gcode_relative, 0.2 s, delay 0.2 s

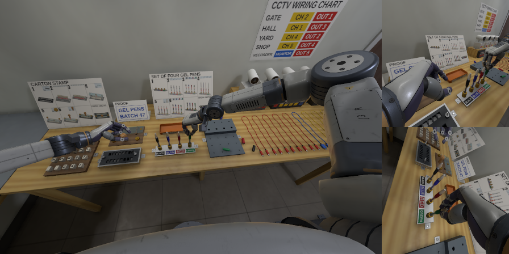R 540 -55 137, 1 0 -100, 49 87 0, 3, tips 15 38 124, 24 55 126, 6 57 125, -10 43 56, -22 42 51. L 533 249 175, 3 -73 -68, -92 24 -30, 10, tips 15 -29 124, 15 -64 125, 7 -44 74, -10 -40 66, -21 -39 60. Base. Head -7 49. Camera 127 -10 655, 66 -8 -75, -12 -99 0

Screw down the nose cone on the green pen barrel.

T1 G91 G1 X0.4 Y0.8 Z-0.2 A-0.1 B-0.3 C-9.8 S0.0
T2 G91 G1 X0.0 Y0.0 Z0.0 A0.0 B0.0 C0.0 S10.2
